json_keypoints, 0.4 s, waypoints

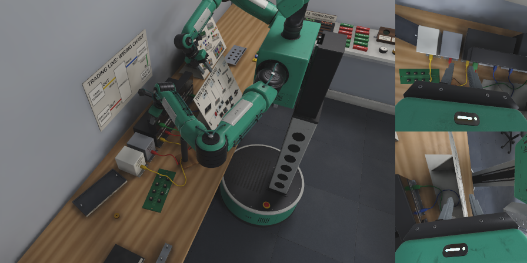R 421 48 292, -48 -25 -84, -87 -2 50, 40. L 523 422 241, 36 0 -93, 0 -100 0, 35. Base. Camera -45 1183 1192, 28 -60 -75, -91 -41 -1
{"right": {"points": [478.7, 78.1, 393.0, 447.4, 48.2, 277.2, 395.6, 47.2, 306.8]}, "left": {"points": [480.1, 422.8, 352.8, 523.1, 395.1, 240.9, 523.1, 449.8, 240.7]}, "base": [0.0, 0.0, 0.000]}

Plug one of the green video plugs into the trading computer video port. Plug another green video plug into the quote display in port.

{"right": {"points": [478.5, 78.1, 393.0, 447.2, 48.2, 277.2, 395.4, 47.2, 306.8]}, "left": {"points": [481.0, 438.0, 389.6, 524.0, 410.4, 277.6, 524.0, 465.1, 277.5]}}
